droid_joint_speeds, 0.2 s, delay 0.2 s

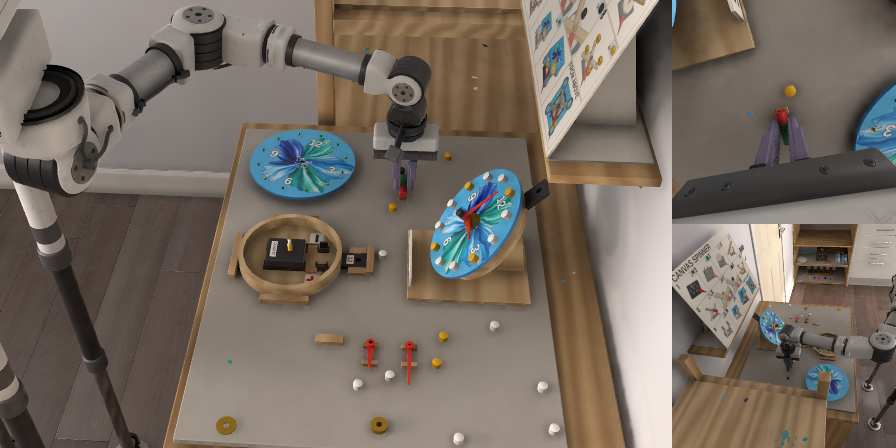R joints -68 89 95 86 91 84 75, 760 241 41, 1 0 -100, -100 7 -1, 13. Torso joints 633. Base. Camera 658 -942 1089, -1 72 -70, 100 1 -1

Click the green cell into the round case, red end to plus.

[-0.20, 0.09, -0.06, 0.74, -0.05, 0.04, -0.54, 1.00, 0.000, 0.000, 0.000, 0.00]
